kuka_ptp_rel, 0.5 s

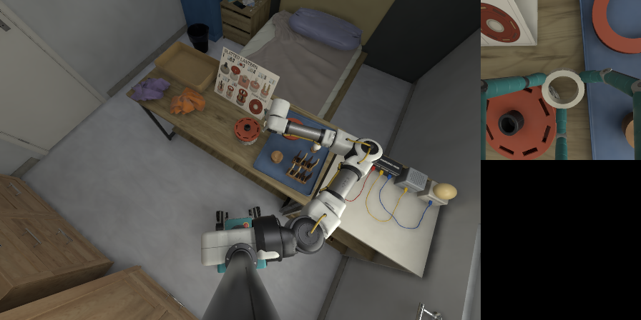R joints 91 54 -96 116 67 -77 -132, 636 -231 921, 34 -2 -94, -90 -30 -32, 48, tips 0 -28 198, 28 17 199, -27 16 199. Torso joints 335. Base. Camera 74 -15 1835, 36 -3 -93, -10 -100 0

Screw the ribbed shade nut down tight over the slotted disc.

PTP_REL {A1 2.48, A2 -18.24, A3 1.95, A4 -20.05, A5 17.72, A6 -8.95, A7 -12.41}
GRIP(33.6)
SET_thumb({thumb_x 0.0, thumb_y 0.0, thumb_z 1.0})
SET_index({index_x -1.2, index_y 0.3, index_z 0.0})
SET_middle({middle_x 1.2, middle_y 0.7, middle_z -0.3})
